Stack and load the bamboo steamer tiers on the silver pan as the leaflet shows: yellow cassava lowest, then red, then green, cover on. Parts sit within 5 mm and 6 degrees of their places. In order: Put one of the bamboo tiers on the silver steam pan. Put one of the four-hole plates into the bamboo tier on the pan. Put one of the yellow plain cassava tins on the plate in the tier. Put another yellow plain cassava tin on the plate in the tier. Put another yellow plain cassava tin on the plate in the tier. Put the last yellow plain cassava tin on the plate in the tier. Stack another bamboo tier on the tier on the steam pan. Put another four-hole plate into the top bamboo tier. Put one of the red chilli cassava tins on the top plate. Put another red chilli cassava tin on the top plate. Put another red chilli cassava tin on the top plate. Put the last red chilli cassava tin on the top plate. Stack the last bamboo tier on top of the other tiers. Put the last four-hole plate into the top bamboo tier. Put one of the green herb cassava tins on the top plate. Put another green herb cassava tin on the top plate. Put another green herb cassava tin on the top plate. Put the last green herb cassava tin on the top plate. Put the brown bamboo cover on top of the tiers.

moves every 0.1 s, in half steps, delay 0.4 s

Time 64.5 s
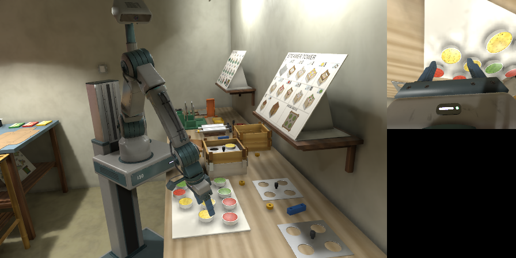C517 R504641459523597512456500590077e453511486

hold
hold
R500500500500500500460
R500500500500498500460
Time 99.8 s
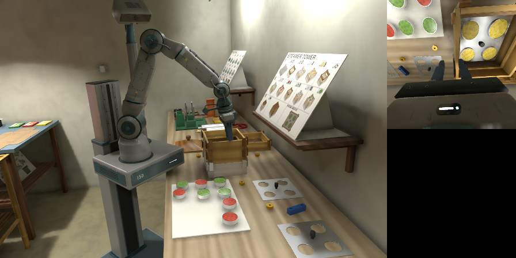C517 R540603537518598503485499599034e461491543

R567558425509482473500
R567562432508482475500
R568568441508484475500
R567574451509486478500
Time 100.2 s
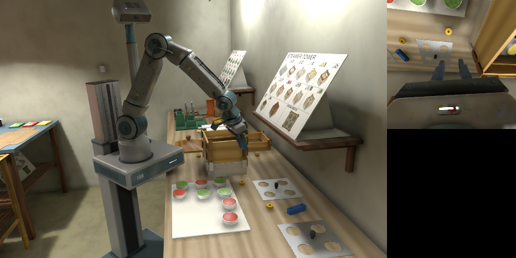C517 R554612520536593511471500596034e470497527

R562574466508490484500
R552566482506492489500
R539550498503496492500
R524534504501498496500
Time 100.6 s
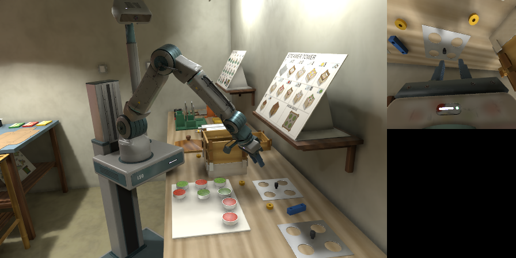C517 R567626507548585521460500592034e477513502

R511516506
R505506504
hold
hold
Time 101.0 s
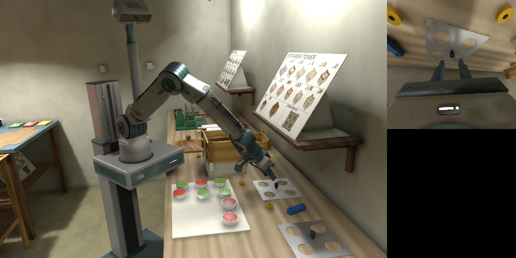C517 R575636505551582525456500590034e483526493

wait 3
R509504505500500500516
R519510513
R531522521
R537532523500502500500
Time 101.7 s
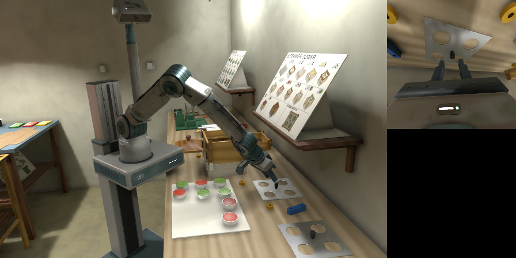C517 R576637505551582526456500590034e484527493

R528542518
R514546509
R503538503
R502526501
